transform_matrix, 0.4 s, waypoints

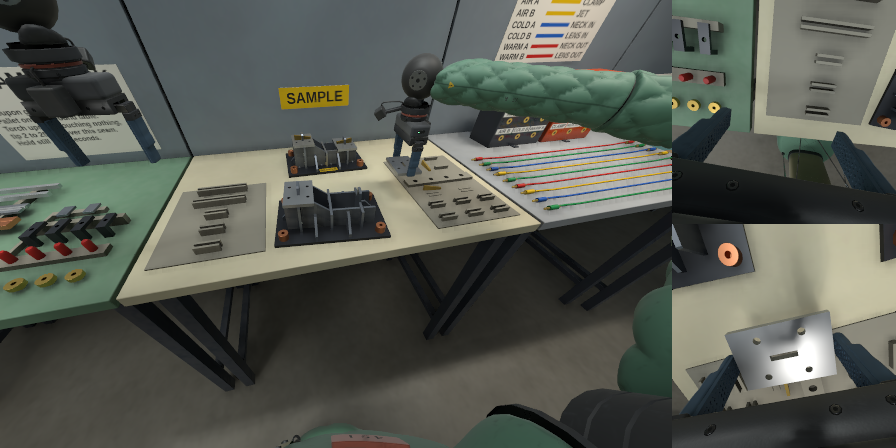R 703 -299 89, 0 0 -100, 100 0 0, 100. L 572 311 214, 0 0 -100, -4 -100 0, 110. Camera 143 -13 390, 73 -12 -67, -16 -99 0
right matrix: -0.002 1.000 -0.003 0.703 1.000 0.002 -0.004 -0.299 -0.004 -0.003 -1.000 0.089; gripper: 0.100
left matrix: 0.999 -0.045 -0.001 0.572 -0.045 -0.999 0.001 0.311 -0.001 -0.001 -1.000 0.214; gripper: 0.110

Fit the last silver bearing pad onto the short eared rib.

right matrix: 0.031 1.000 -0.004 0.620 0.999 -0.031 -0.005 -0.178 -0.005 -0.004 -1.000 0.119; gripper: 0.090
left matrix: 0.999 -0.045 -0.001 0.572 -0.045 -0.999 0.001 0.312 -0.001 -0.001 -1.000 0.213
